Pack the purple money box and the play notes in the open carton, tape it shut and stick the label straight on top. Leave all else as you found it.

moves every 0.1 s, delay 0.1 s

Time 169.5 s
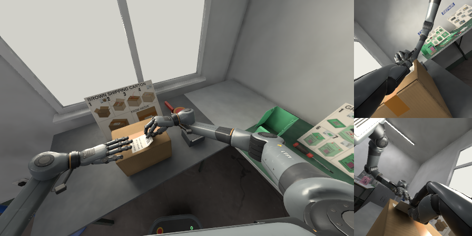C546 R470616337429561465439422486000t516540623i524551625m506554624r486542556e579587302 L435629312538590523423544454028t558397574i533358597m506347601r478356597e398599207 E495546

hold
L500502500
L502511501
L504521502
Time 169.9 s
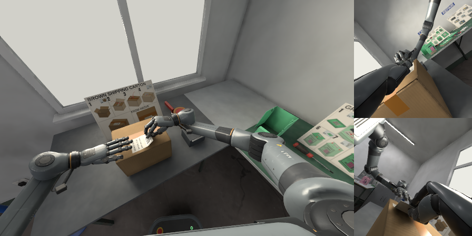C546 R470616337429561465439422486000t516540623i524551625m506554624r486542556e579587302 L435631312538590523423544454028t558397574i533358597m506347601r478356597e398599207 E495546

L504522502e508509502
L505516502e507508503
L510510504
Rt503510496i499491496m500497499 L515506507
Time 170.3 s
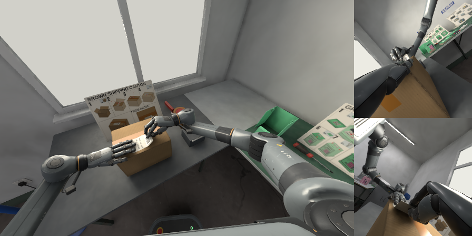C546 R470616337429561465439422486000t516540623i524551625m506554624r486542556e579587302 L438637313538589523423545454029t558397574i533356595m506346600r478355596e401603208 E495546

L518504509t499499500m500501500
Rt502508497i499493497m500498499 L519504510
R501500500t500503500i500498500m500499500 L514505507i500501502m500501501
R501499500t499500500i500501500m500501500
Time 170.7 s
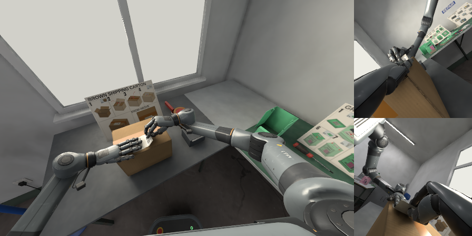C546 R470616337429561465439422486000t516540623i524551625m506554624r486542556e579587302 L444637317539589523424546454029t558397574i533356595m506346599r478355596e402604212 E495546

R500497501t500499500i500502500 Lt500500501
R501497501t500498500i500502500m500502500 L502505501i500502502m500503503r500501501
R509499505t500498500i500503500m500503500 L504505502t501501500i500503503m500503504
R518500510t500494500i501507500m500506500r500499502 L506505503r500501501
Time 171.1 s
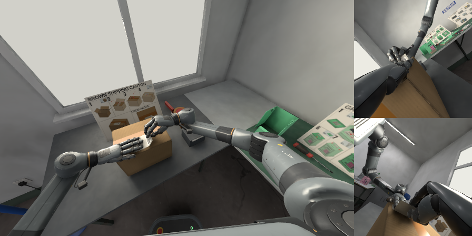C546 R472615337429561465439422486002t516536623i524554625m506556624r486542556e580587302 L445637317539589524424546454029t558397574i533356596m506345599r478356597e402605212 E495546

R523498513t501492500i501510500m500507500r500499505 L507505503t499500500i500502502
R524494513t501492500r500499505 L507505503t499499500m500504504
R521488511t501497500r500499505 L508505503t501500500
R520481511i500503500m500502501r500499505 L508505504t499499500
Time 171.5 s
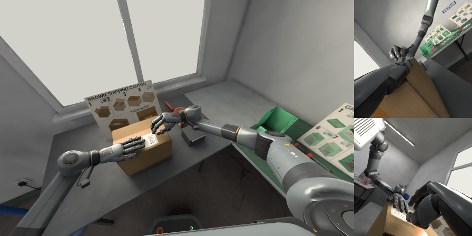C546 R481613342429561465439422486018t517529623i525563625m506563624r487541561e584584302 L447637318539589523424546454028t558397574i533357596m506347601r478356597e402605213 E495546

R519473511t500495500i501507500m500507501r500499505 L511505506m500502503
R519467511t500489500i501512499m500513500 L515505508m500503503
R520465511t500484500i502516500m500517500 L518505509t500500501m500502503
R520464510t500482500i502517500m500518500 L518505509
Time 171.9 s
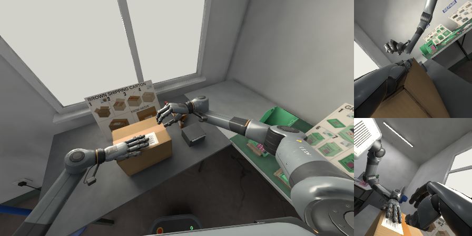C546 R490599346429561465439422486038t517520624i526574625m506574624r487540566e590577303 L453637321539589524424546454028t558397574i533357596m506347602r478356597e402606217 E495546

R520464510t500481500i502518500m500518500 L518505509
R518467510t500481500i502518500m500518500 L517505508m500502502e504505511
R511480507t500484500i501515501m500518500 L511505505t499500500m500501501
R504494503t500484498i501515499m500516500 L505505502t498500500r500501501
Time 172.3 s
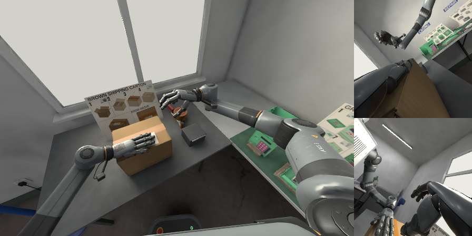C546 R497586350429561465439422486083t517497624i528597625m506597625r487540566e594571303 L458637324539589524424546454028t559397574i533357596m506347602r478356597e404608220 E495546

Lm500502502
Lt499500500
Lt499499500i500502502
Lm500502502
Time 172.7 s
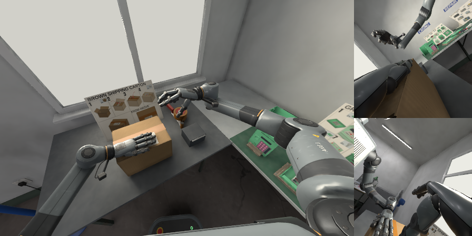C546 R497585350429561465439422486096t517487622i529604624m506607625r487540566e595571303 L459637324539589523424546454027t556396574i533357596m506347601r478356597e404608220 E495546

R501501501
Lt501500500
R500501502
Lt501501500i500502503
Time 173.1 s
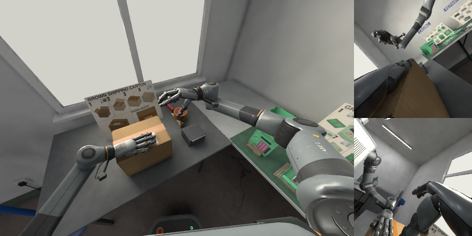C546 R497586350429561465439422486096t517487622i529604624m506607625r487540566e594571303 L459637324539589524424546454028t558397574i533357596m506347601r478356597e404608220 E495546

Lt501501500
Lt500501500
Lt501500500i500502502
R502497501 L500498499t502501500i500501501
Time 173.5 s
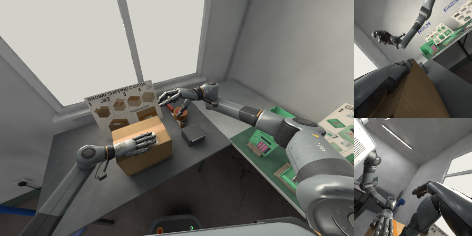C546 R497586350429561465440422486096t517487622i529604624m506607625r487540566e594571303 L459637324539589524424546454028t557397574i533357597m506347601r478356597e404608220 E495546

R506489503 L498484498
R509482505 L494469494i500501501
R510479505 L487461486t500499500i500500499m500499499r500499500
R510480503 L480460479i500499499m500498498
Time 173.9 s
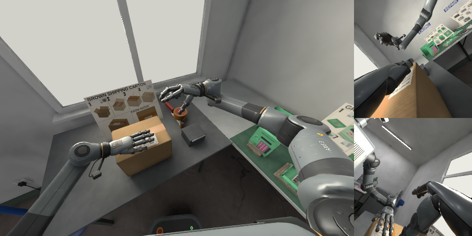C546 R500579351429561465440422486096t517487622i529604624m506607625r487540566e596568302 L456626320538590523423544454027t559397574i533359598m506349603r478356597e398603217 E495546

R510480503 L476461476e490483478
R509480504 L476462475r500499499e494484476
R510480506 L475463474r500499498e495483476
R508484505 L480470479e496487481
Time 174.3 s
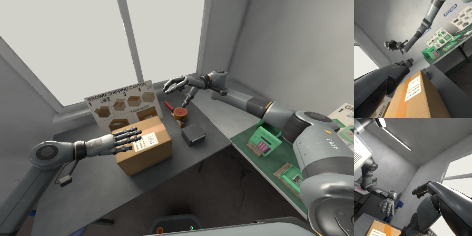C546 R505571353429561465440422486096t517487622i529604624m506607625r487540566e597564303 L445609310538590523423544454028t558397574i533357597m506347601r478355597e395596207 E495546

R504492502 L490485489
Lr500499498
L500500501
hold
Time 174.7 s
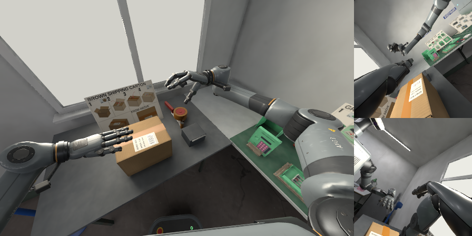C546 R506568354429561465440422486096t517487622i529604624m506607625r487540566e597563303 L443605307538590523423544454028t558397574i533357597m506347601r478358600e395594205 E495546

hold
Lr500498497
R499500498
hold
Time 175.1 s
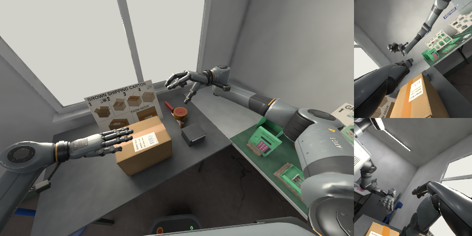C546 R506568354429561465440421486096t517487622i529604624m506607625r487540566e597563303 L443605307538590523423544454028t558397574i533357597m506347601r478358601e394594205 E495546

hold
hold
hold
hold
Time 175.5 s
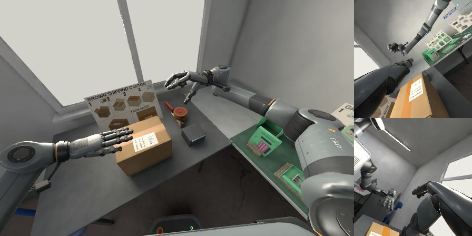C546 R505568354429561465440421486096t517487622i529604624m506607625r487540566e598563303 L443605307538590523423544454028t558397574i533357597m506347601r478359601e394594205 E495546

hold
hold
hold
hold
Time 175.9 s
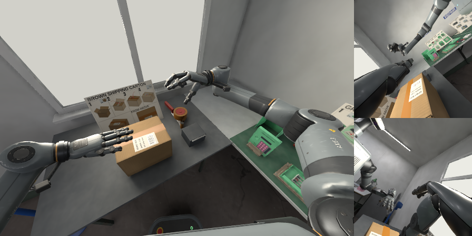C546 R506568354429561465440422486096t517487622i529604624m506607625r487540566e598563303 L443605307538590523423544454028t558397574i533357597m506347601r478359601e394594205 E495546

hold
hold
hold
hold
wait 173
done
